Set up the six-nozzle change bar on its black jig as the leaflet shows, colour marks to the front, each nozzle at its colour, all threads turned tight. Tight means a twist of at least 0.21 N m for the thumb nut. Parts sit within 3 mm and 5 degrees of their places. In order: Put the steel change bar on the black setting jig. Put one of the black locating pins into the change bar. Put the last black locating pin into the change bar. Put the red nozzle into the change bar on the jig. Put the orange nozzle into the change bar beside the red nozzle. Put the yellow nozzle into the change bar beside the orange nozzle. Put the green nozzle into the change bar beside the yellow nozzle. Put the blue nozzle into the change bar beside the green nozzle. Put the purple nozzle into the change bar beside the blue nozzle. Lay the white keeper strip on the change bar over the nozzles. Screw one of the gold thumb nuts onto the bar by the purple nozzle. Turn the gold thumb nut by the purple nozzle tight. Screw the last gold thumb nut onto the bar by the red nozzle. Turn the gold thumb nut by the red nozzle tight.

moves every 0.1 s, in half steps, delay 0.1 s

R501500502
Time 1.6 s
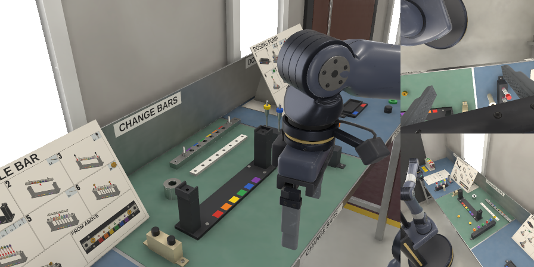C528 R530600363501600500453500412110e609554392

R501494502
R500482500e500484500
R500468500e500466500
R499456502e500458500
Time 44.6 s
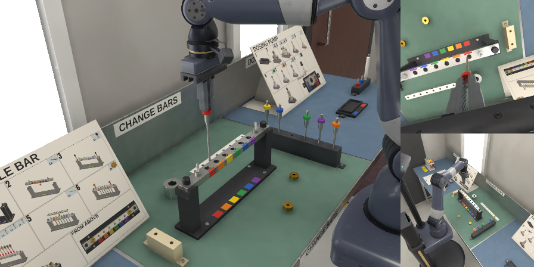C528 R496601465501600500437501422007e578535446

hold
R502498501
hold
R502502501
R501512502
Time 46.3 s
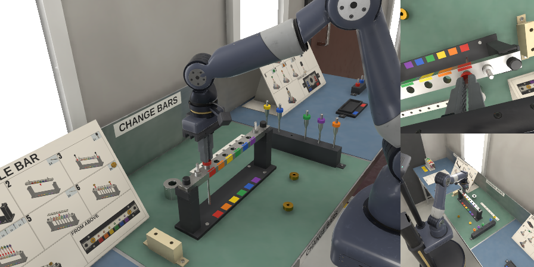C528 R496638465500600500438500422007e568539448

R500510500
R500502500
hold
hold
R502498501
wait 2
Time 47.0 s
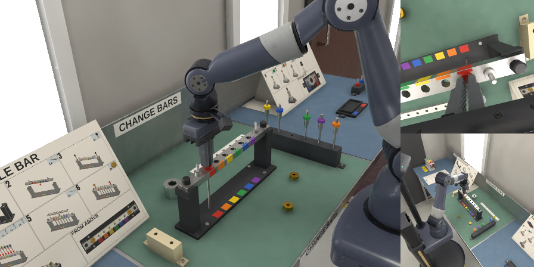C528 R496639465500600500438500422007e568539448

hold
R502500501500500500517
hold
hold
R502498501
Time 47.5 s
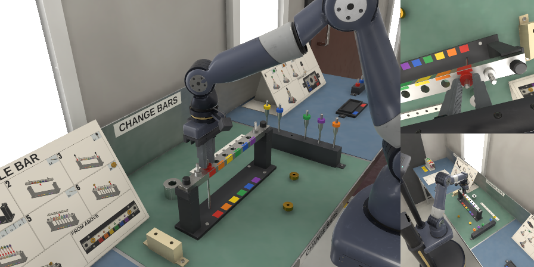C528 R495640465500600500438500422023e568539448

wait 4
R504498501
hold
hold
R502484501
R504464501
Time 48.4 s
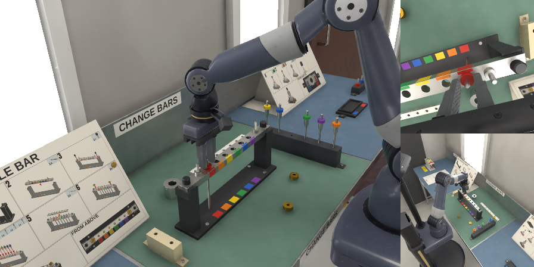C528 R496639465500600500438500422024e568539448

R517444507
R536436519
R566446536
R593468551
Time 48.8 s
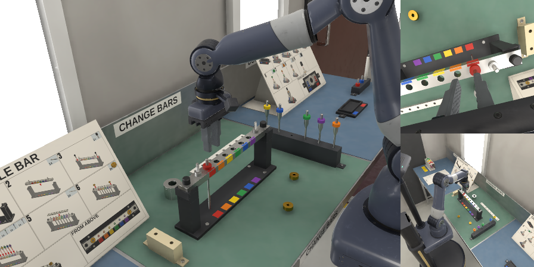C528 R501627468500600500438500421024e575536448

R608486559
R608498559
R609504560
R611506562501500498503
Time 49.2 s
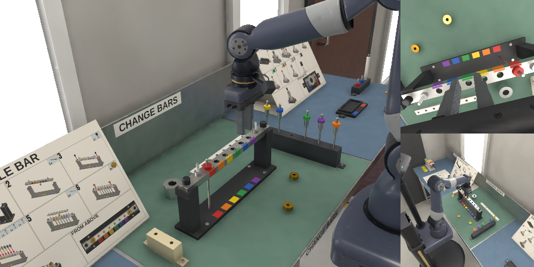C528 R526625482499600500438499422024e595530446

R613508563
R609508560
R611506562
R609506562
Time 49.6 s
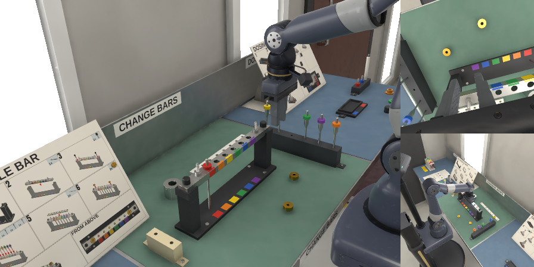C528 R548626494499600499438499422027e603529444

R611508562
R609508562
R609506562
R607508561
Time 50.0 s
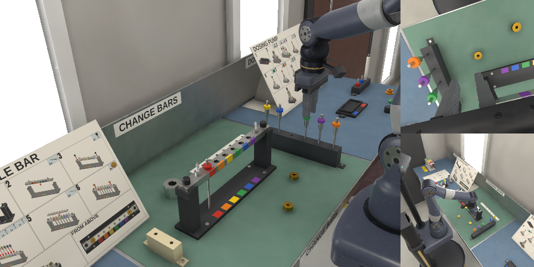C528 R571628507499600499438499422027e607529442

R600514557
R586520549
R559526534
R532528520
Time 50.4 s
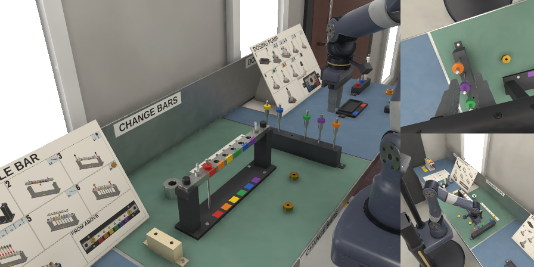C528 R591631518499600499438499422027e607529446

R514522510
R503512503
R500506500
hold
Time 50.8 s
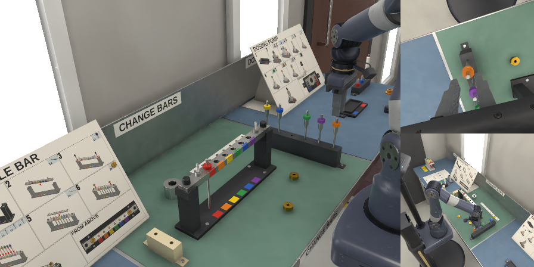C528 R594635520500600499438499422027e607530451

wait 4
R498500499
hold
hold
hold
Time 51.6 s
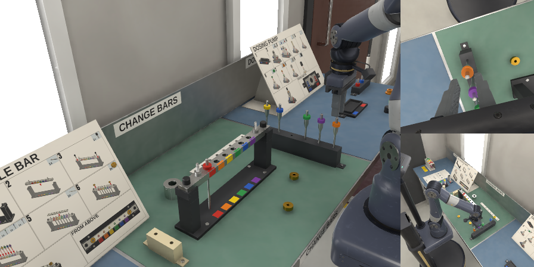C528 R594635520500600500438500422027e607530451

R501510498500500500493
R501522498
R501528498
R500528500
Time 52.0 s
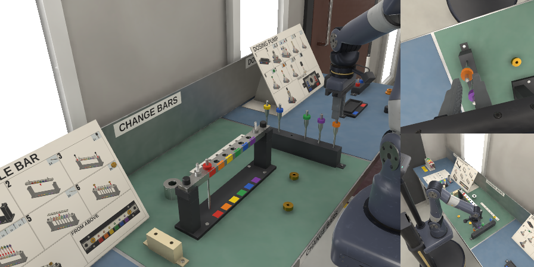C528 R594639519500600500438500422020e607530452

R500520500
R500510500
hold
hold
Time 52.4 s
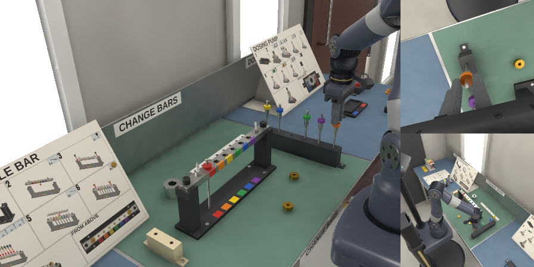C528 R594642519500600500438500422020e606530455

R500500500500500500480
hold
hold
hold
hold
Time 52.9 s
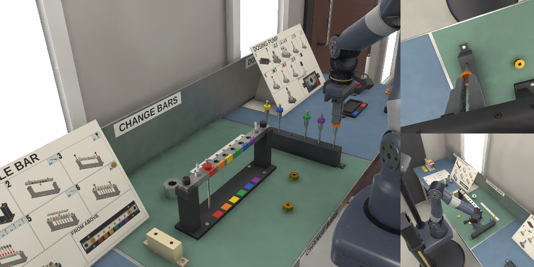C528 R593642519500600500438500422007e606530455

hold
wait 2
R502484501
R502462499
R501432498
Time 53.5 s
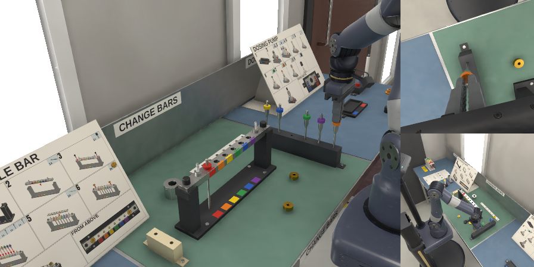C528 R594640520500600500438500422007e606530454

R498404499
R491386495
R479384487
R452392473
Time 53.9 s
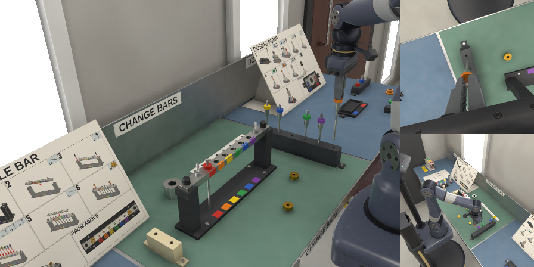C528 R592618519500600500438500421007e608529443

R426416461
R404440452
R391462447
R386480443
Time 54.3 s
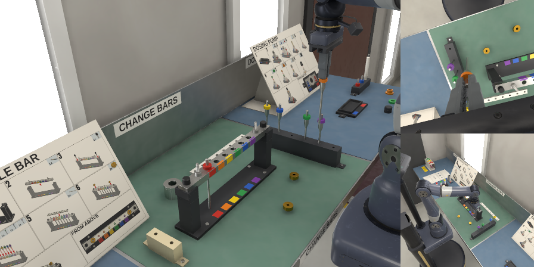C528 R575601510501600500438500421007e611529435

R386492441
R382500442
R382504442
R382506442
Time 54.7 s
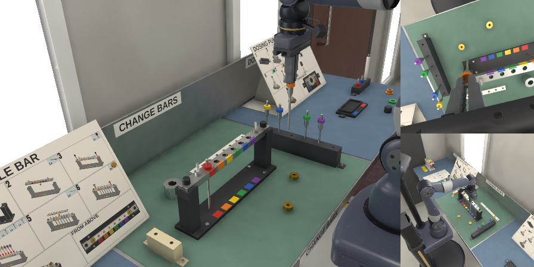C528 R550599497501600500438501421007e610529438

R382506442
R382506440
R386504441
R391504445
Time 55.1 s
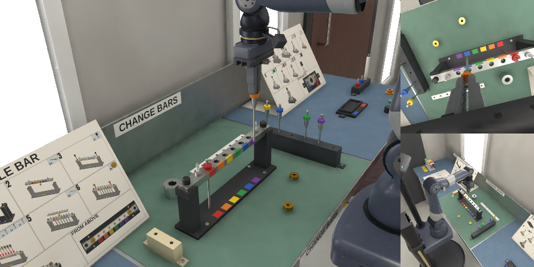C528 R521600482501600500438501421007e596530445

R400506449
R422506462
R445504473
R469502485
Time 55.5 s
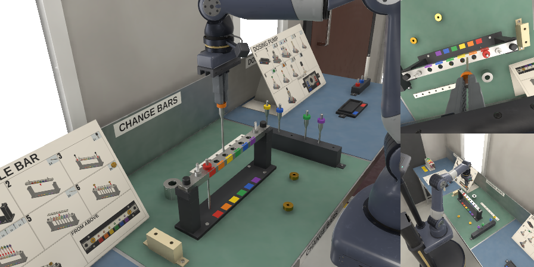C528 R505601474501600500438501421007e585532447

R484500491499500502500
hold
hold
hold
hold
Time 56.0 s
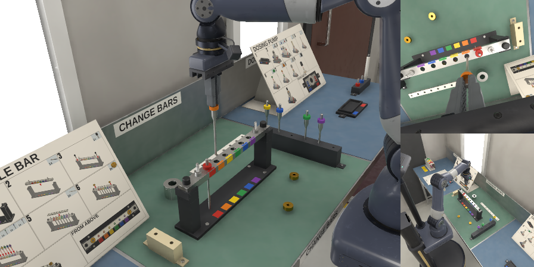C528 R501601473500600500438500421007e582533447

hold
hold
R504498501
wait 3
R502512501
R502526501
R502536501
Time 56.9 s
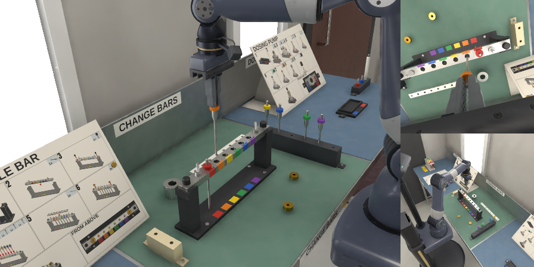C528 R502603473500600500438500421007e582534447

R502544501
R502554501
R502566501
R502574501
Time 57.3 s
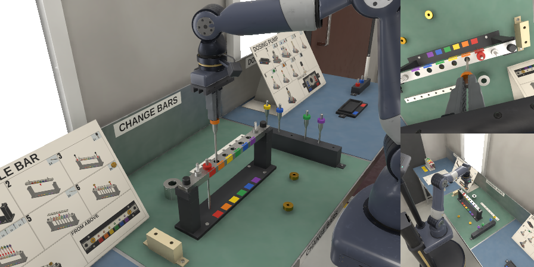C528 R502614473500600500438500421007e579534448

R500576500
R500574500
R502570501
R502556501
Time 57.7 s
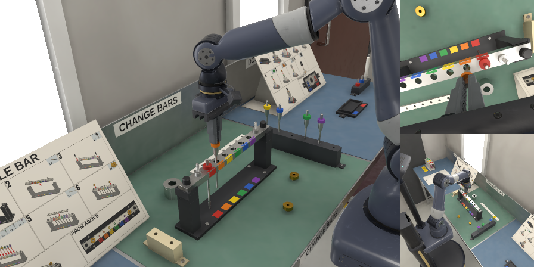C528 R501629473500600500438500421007e575536449

R502538501
R502522501
R502510501
R502502501
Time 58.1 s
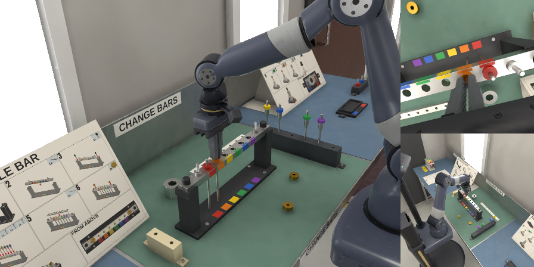C528 R502639473500600500438500421007e572538451

hold
hold
R502498501
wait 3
R502498501500500500517
hold
hold
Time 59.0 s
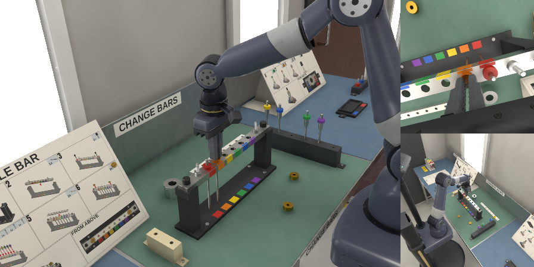C528 R501639473500600500438500422017e571538451

hold
R502500501
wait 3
R502484501
R503466503
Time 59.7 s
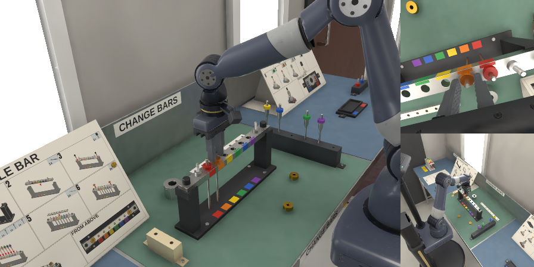C528 R501639473500600500438500422024e571538451

R511444514
R522434532
R537444563
R550464590
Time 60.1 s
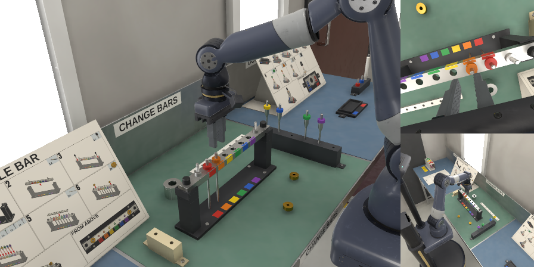C528 R504627478500600500438500421024e579535451

R558480607
R560492608502500501503
R560498608
R561500610
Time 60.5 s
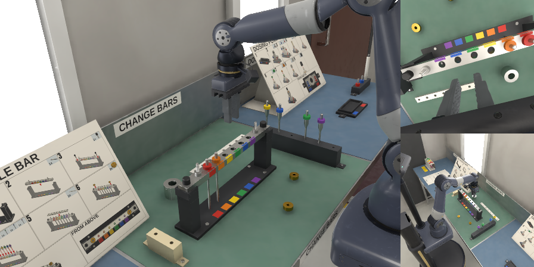C528 R517623501499600500438500421027e583535457

R561502610
R562502608
R560500608501502498500
R560500608
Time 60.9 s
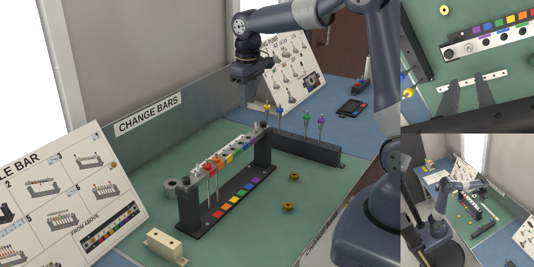C528 R530623525499600500438499422027e584537468

R560504608
R560510606
R551524595
R540536575
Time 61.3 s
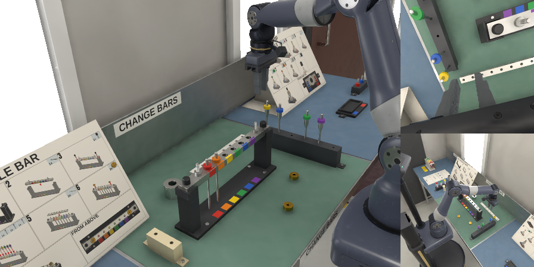C528 R541625546500600499437499422027e585541477

R526540545
R515538521
R505526506
R500514500
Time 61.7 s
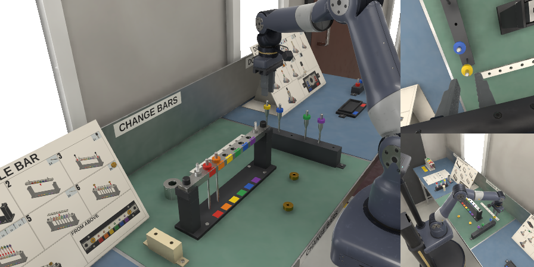C528 R547633557500600499437499422027e584546486

hold
R501500498
hold
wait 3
R499498496
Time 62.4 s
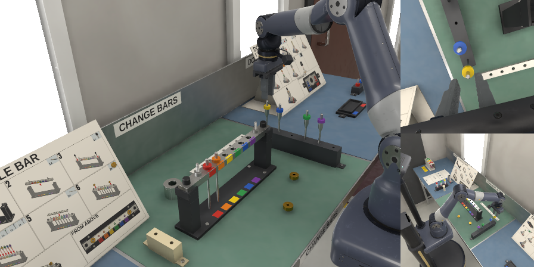C528 R547635557500600500437500422027e584547487

hold
hold
hold
R502510499500500500493
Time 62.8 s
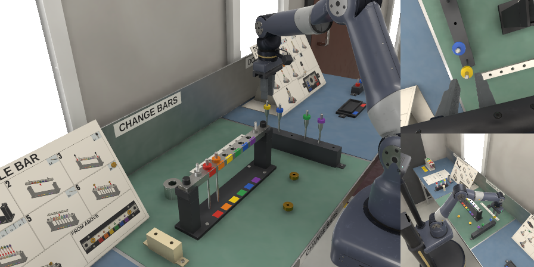C528 R547635557500600500437500422027e584547487

R502522499
R502530501
R502528501
R502520499
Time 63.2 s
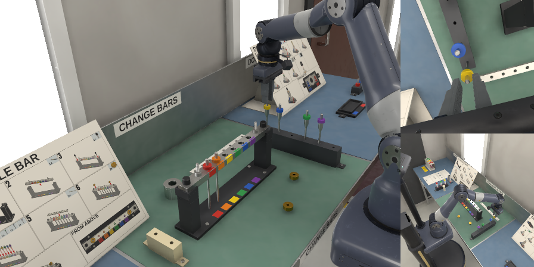C528 R547640557500600500437500422020e583548488

R501510498
hold
hold
R502498499500500500480
hold
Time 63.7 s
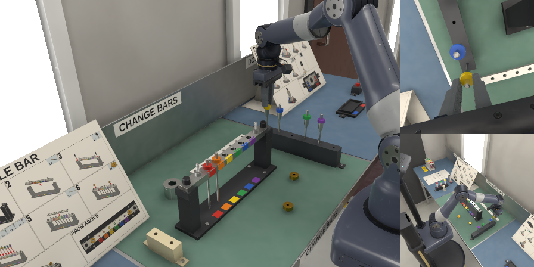C528 R547642557500600500437500422020e583549489

hold
hold
hold
hold
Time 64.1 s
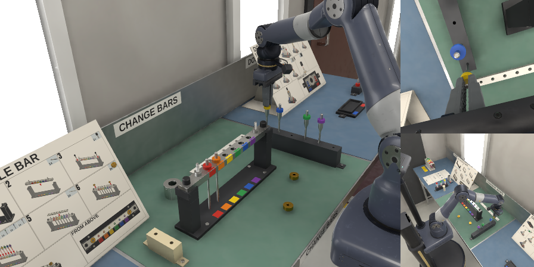C528 R547642557500600500437500422007e583549489

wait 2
R501484498
R501464498
R501432498
R501406496
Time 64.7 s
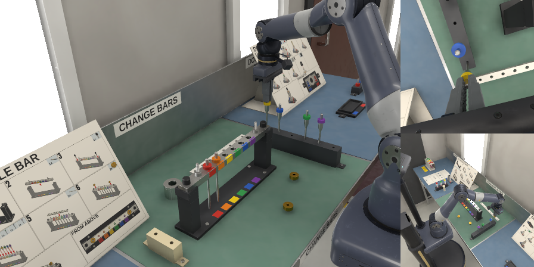C528 R547637557500600500437500422007e584548488

R498386491
R492382479
R479394452
R464410425
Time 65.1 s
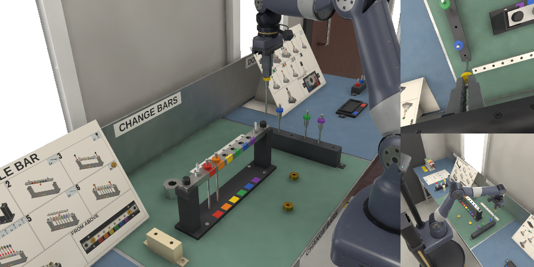C528 R545613554500600500437500422007e586543482

R453438405
R448460395
R445478390
R444490387
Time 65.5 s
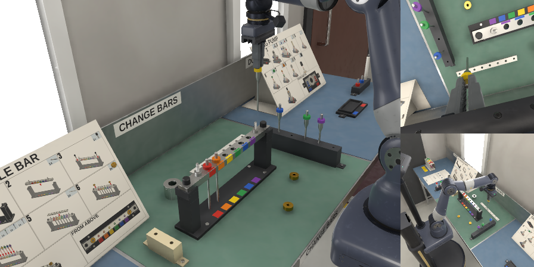C528 R535601533500600500437501422007e587537468

R444498387
R444502387
R444502387499498502500
R444502387
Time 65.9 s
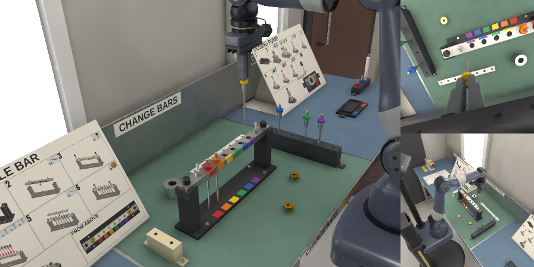C528 R520600505500600501438501422007e588533454

R446502394
R451502406
R463502426
R475502451
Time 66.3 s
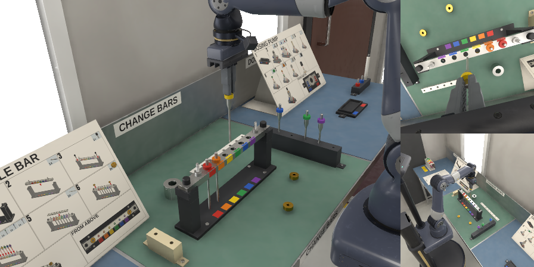C528 R511601486500600501438501421007e587532450

R485502473
R494500486
hold
R501498498
